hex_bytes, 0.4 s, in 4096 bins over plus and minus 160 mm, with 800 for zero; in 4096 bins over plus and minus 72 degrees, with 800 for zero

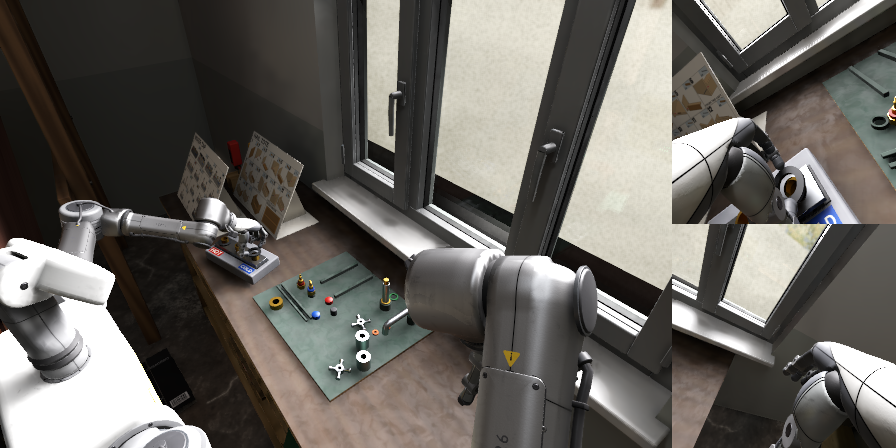R 194 466 308, 0 100 1, 96 0 27, 104, tips 9 -10 133, 25 112 135, 7 113 135, -11 113 131. L -317 824 1046, 0 100 0, -64 0 -77, 24, tips 15 -21 122, 18 -75 123, 7 -47 72, -11 -46 64. Base. Camera 1690, -3 57 82, 100 5 0

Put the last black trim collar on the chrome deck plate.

8008008008008008000008008008008008008008008008008008008007FB7F185480F7F4800E84800800800800800800800800800800800800800800800
